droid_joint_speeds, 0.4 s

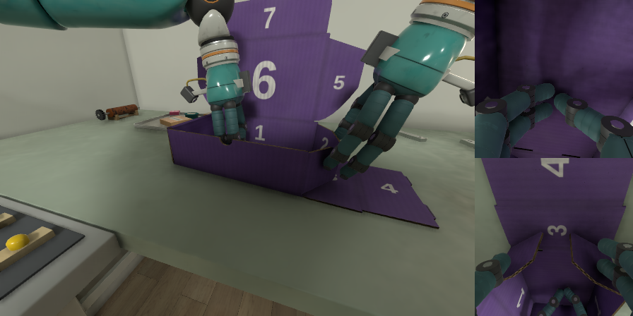R joints 96 66 -69 122 80 -66 -89, 466 -73 857, 19 34 -92, -97 21 -12, 90, tips 0 -54 146, 12 53 147, -12 53 147. L joints 93 55 -64 102 89 -81 -118, 492 89 821, -4 -20 -98, 100 -8 -3, 0, tips 0 9 145, 12 -7 145, -12 -8 147. Torso joints 395. Base. Head 13 25. Camera 186 21 954, 88 20 -42, 23 -97 0

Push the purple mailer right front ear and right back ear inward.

[0.03, -0.11, -0.01, -0.06, -0.03, -0.03, 0.05, 0.29, 0.000, 0.000, 0.000, 0.000, 0.000, 0.000, 0.000, 0.000, 0.000, 0.00, 0.00, 0.00, 0.00, 0.00, 0.00, 0.00, 0.99, 0.000, 0.000, 0.000, 0.000, 0.000, 0.003, 0.000, 0.000, 0.000, 0.000, 0.000, 0.000, 0.000, 0.00, 0.00]
